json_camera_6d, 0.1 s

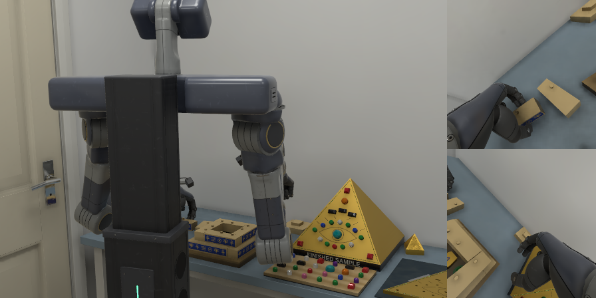R 163 187 1696, 1 98 18, 31 -18 93, 42, tips 15 18 124, 24 75 125, 6 75 125, -10 41 66, -22 39 59. L -136 257 1919, 2 98 18, -53 16 -83, 44, tips 15 -17 124, 23 -76 125, 7 -76 126, -10 -40 66, -21 -39 60. Base. Camera 1423, -2 -98 -18
{"right": {"position": [0.163, 0.187, 1.696], "rotation": [-0.951, -0.044, 0.306, 0.309, -0.178, 0.934], "gripper": 0.042, "thumb": [0.015, 0.018, 0.124], "index": [0.024, 0.075, 0.125], "middle": [0.006, 0.075, 0.125], "ring": [-0.010, 0.041, 0.066], "little": [-0.022, 0.039, 0.059]}, "left": {"position": [-0.136, 0.257, 1.919], "rotation": [0.848, 0.085, -0.524, -0.530, 0.164, -0.832], "gripper": 0.044, "thumb": [0.015, -0.017, 0.124], "index": [0.023, -0.076, 0.125], "middle": [0.007, -0.076, 0.126], "ring": [-0.010, -0.040, 0.066], "little": [-0.021, -0.039, 0.060]}, "base": [0.000, 0.000, 0.000]}

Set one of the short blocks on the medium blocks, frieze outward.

{"right": {"position": [0.163, 0.187, 1.697], "rotation": [-0.951, -0.043, 0.306, 0.309, -0.178, 0.934], "gripper": 0.042, "thumb": [0.015, 0.018, 0.124], "index": [0.024, 0.075, 0.125], "middle": [0.006, 0.076, 0.125], "ring": [-0.010, 0.041, 0.065], "little": [-0.021, 0.039, 0.059]}, "left": {"position": [-0.136, 0.256, 1.919], "rotation": [0.848, 0.085, -0.523, -0.530, 0.164, -0.832], "gripper": 0.040, "thumb": [0.015, -0.022, 0.124], "index": [0.023, -0.074, 0.125], "middle": [0.007, -0.073, 0.126], "ring": [-0.010, -0.040, 0.066], "little": [-0.021, -0.039, 0.059]}, "base": [0.000, 0.000, 0.000]}
